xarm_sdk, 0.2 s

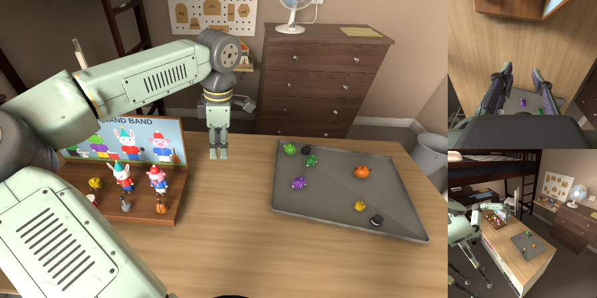R 669 58 970, -1 1 -100, 99 10 -1, 38. Base. Head 5 42. Camera 239 7 1351, 74 6 -67, 9 -100 0
arm.set_servo_cartesian([669.1, 58.1, 969.6, -179.6, -0.4, 96.0])
arm.set_gripper_position(268)
base.move(0.0, 0.0, 0.0)
head.move(4.9, 42.0)

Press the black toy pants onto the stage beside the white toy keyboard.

arm.set_servo_cartesian([699.5, -1.5, 942.0, -180.2, 0.1, 96.9])
base.move(0.0, -0.1, 0.0)
head.move(5.0, 42.0)
